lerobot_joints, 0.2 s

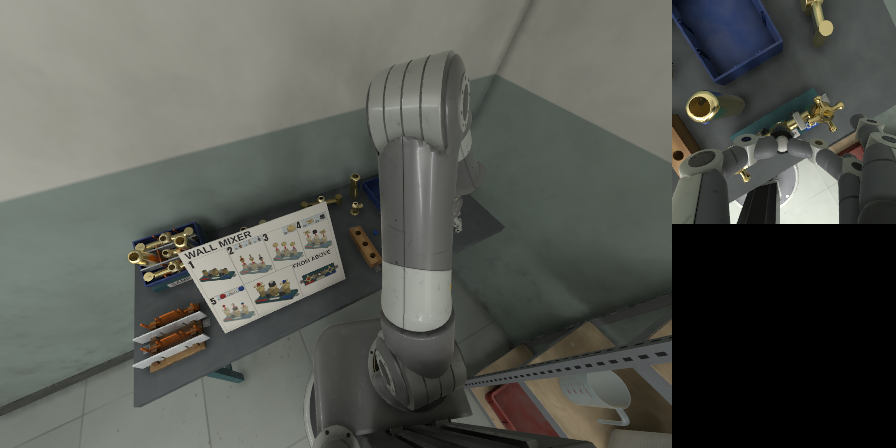R joints -13 30 -51 123 42 38 20, 498 -250 130, 22 -9 -97, -25 -97 3, 10, tips 0 -19 158, 30 95 176, 0 14 160, -30 95 176. Torso joints 810. Camera 13 148 820, 59 -8 -80, -13 -99 0
{"j1.pos": -12.5, "j2.pos": 30.3, "j3.pos": -50.5, "j4.pos": 122.9, "j5.pos": 42.1, "j6.pos": 37.7, "j7.pos": 20.2, "grip.pos": 6, "thumb_x.pos": 0.0, "thumb_y.pos": -19.4, "thumb_z.pos": 158.5, "index_x.pos": 30.3, "index_y.pos": 94.6, "index_z.pos": 176.2, "middle_x.pos": 0.0, "middle_y.pos": 13.8, "middle_z.pos": 160.3, "ring_x.pos": -30.3, "ring_y.pos": 94.7, "ring_z.pos": 176.1, "t1.pos": 809.8}

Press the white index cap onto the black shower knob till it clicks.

{"j1.pos": -11.2, "j2.pos": 31.4, "j3.pos": -49.1, "j4.pos": 122.7, "j5.pos": 43.4, "j6.pos": 37.5, "j7.pos": 19.3, "grip.pos": 0, "thumb_x.pos": 0.0, "thumb_y.pos": -2.0, "thumb_z.pos": 147.9, "index_x.pos": 30.3, "index_y.pos": 95.0, "index_z.pos": 176.0, "middle_x.pos": 0.0, "middle_y.pos": -13.3, "middle_z.pos": 141.3, "ring_x.pos": -30.3, "ring_y.pos": 95.1, "ring_z.pos": 175.9, "t1.pos": 809.5}
